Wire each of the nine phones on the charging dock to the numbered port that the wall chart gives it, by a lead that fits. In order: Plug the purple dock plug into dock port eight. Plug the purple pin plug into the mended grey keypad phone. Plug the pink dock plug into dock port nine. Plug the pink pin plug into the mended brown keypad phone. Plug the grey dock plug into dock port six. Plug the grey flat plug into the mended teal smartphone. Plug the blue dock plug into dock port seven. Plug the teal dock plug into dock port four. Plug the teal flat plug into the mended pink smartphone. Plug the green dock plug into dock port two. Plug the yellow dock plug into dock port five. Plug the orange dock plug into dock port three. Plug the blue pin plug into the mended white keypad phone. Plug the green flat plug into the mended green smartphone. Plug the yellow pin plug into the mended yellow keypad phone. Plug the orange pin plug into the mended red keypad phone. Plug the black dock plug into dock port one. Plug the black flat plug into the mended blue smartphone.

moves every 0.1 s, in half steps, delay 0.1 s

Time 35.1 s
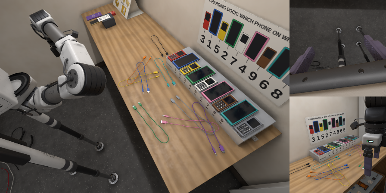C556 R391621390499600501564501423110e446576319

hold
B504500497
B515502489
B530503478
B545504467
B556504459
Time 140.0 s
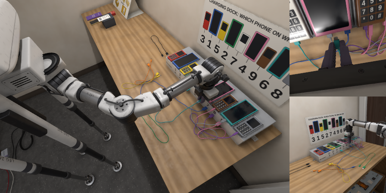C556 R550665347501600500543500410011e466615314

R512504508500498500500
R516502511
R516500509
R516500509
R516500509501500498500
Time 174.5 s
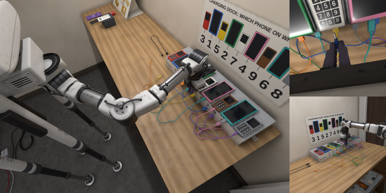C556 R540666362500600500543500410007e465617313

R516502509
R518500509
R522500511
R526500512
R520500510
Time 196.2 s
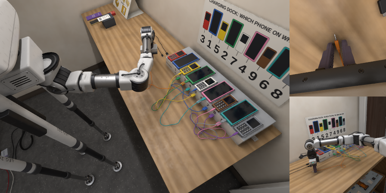C556 R487684449500600500600500496019e476628359

hold
hold
hold
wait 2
R500474500500502500500
R503446497500508500500e504470493
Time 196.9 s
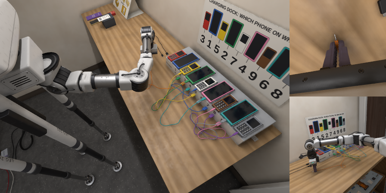C556 R487684449500600500600500496007e476628359

R512426481500534500500e506458481
R524426461500562500500
R536440442500580500500
R545456430499586502500
R550466423499590502500e496486436
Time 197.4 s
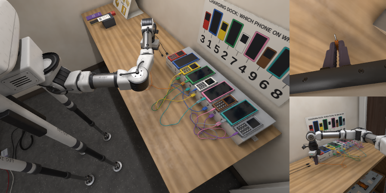C556 R491669442501600500592500460007e476620353

R551470425500588500500
R556480437498572499500
R559494455500550500500
R556512481500528500500
R545522503
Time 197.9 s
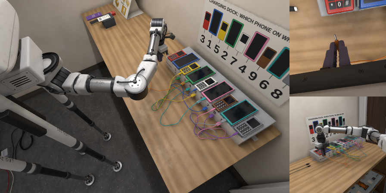C556 R505663425500600500547500412007e475619341

R526518510
hold
hold
hold
R505502504
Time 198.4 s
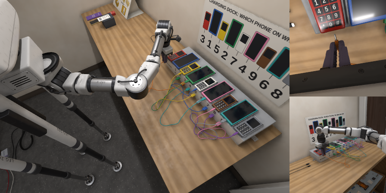C556 R511666426500600500543500410007e476620343

R510504507
R514502508
R516502509e502492513
R522500511e503486518
R526500512e505490526
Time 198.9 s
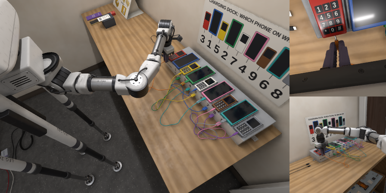C556 R514666427500600500543500410007e476619347

R520500510
hold
R504500501501500496500
R500500500
R498500499
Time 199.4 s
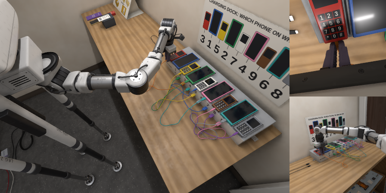C556 R516666428499600499543500410007e476618348

hold
hold
hold
R501500498500500500512
hold
hold
